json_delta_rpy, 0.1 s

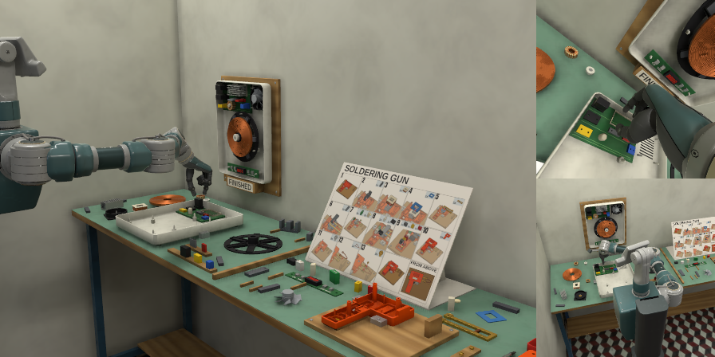R 698 89 91, -1 -1 -100, 100 0 -1, 14, tips 15 27 124, 15 69 126, 7 43 71, -10 41 63, -22 40 57. Base. Camera -387 -1692 605, 60 77 -22, 79 -62 -1

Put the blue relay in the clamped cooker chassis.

{"arm": {"position": {"x": -11.7, "y": -21.1, "z": 0.0}, "rotation": {"roll": 0.0, "pitch": -0.2, "yaw": 0.0}, "grip": 0.14, "middle": {"middle_x": 0.1, "middle_y": -0.2, "middle_z": 1.1}, "ring": {"ring_x": 0.1, "ring_y": 0.2, "ring_z": 1.3}, "little": {"little_x": -0.1, "little_y": -0.1, "little_z": 1.2}}}
